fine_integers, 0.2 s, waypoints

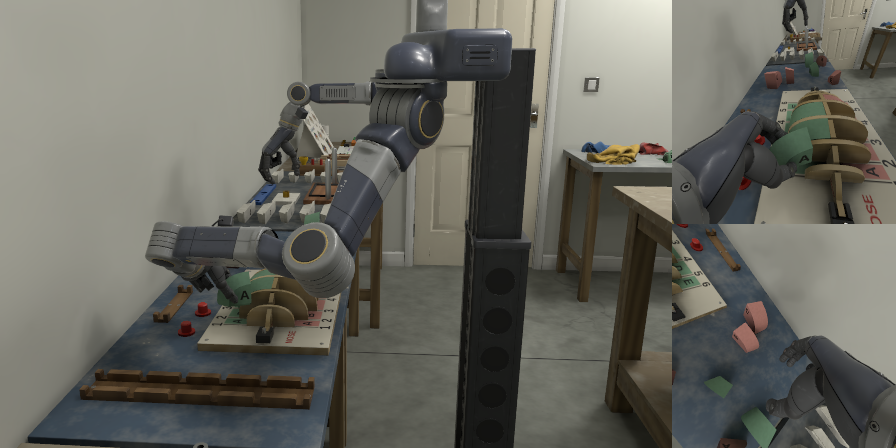R 414 -456 202, -24 -9 -97, 91 34 -26, 61, tips 15 9 125, 23 84 125, 6 85 125, -10 40 66, -21 39 60. L 433 112 69, -45 -28 -85, -38 92 -10, 20, tips 15 -28 124, 24 -63 126, 6 -63 125, -10 -42 56, -22 -42 50. Base. Camera 114 1268 553, 8 -96 -27, -100 -8 -1
41419,-45613,20226,-17000,-24394,3153,6073,1522,859,12468,2333,8403,12538,613,8461,12542,-973,3994,6612,-2107,3861,5960,43295,11189,6935,4771,-25646,2673,2043,1543,-2751,12428,2396,-6296,12567,621,-6292,12549,-992,-4230,5595,-2185,-4188,5050,0,0,0

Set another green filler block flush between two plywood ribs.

41412,-45606,20233,-16997,-24392,3145,6103,1535,868,12470,2331,8419,12538,611,8485,12543,-983,4058,6535,-2116,3915,5939,43311,11093,5040,4790,-25659,2673,575,1643,-3948,12128,2336,-5766,12350,576,-5725,12346,-1008,-4178,5660,-2135,-4142,5122,0,-10,3
